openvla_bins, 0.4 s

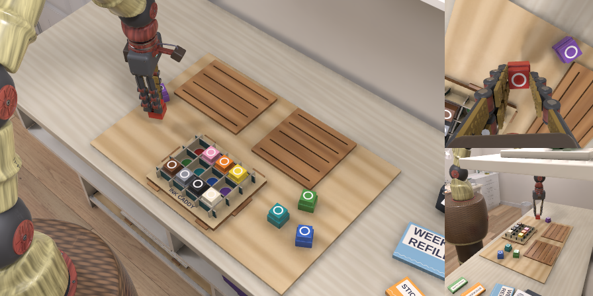R -160 -116 1644, 6 63 78, 25 -76 60, 29. Base. Camera 2109, -7 -63 -77

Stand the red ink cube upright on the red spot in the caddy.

177 162 92 131 168 177 45 128 128 128
